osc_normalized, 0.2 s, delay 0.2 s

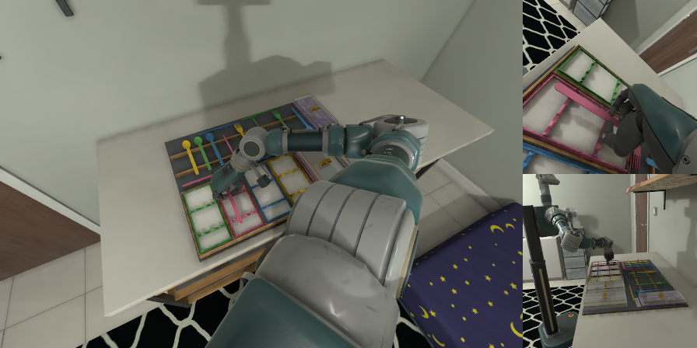R 369 -285 47, 2 -5 -100, 54 84 -3, 1, tips 18 34 106, 19 57 108, 7 44 64, -10 41 58, -22 41 52. Base. Head -56 55. Camera 91 -65 656, 32 -47 -82, -83 -56 0

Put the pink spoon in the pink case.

[0.000, 0.000, 0.000, 0.000, 0.000, 0.000, 1.00, 0.000, 0.000, 0.000, 0.000, 0.000, 0.000, 0.000, 0.000, 0.000, 0.000, 0.000, 0.000, 0.000, 0.000, 0.000, 0.000, 0.000, 0.000, 0.000, 0.000]
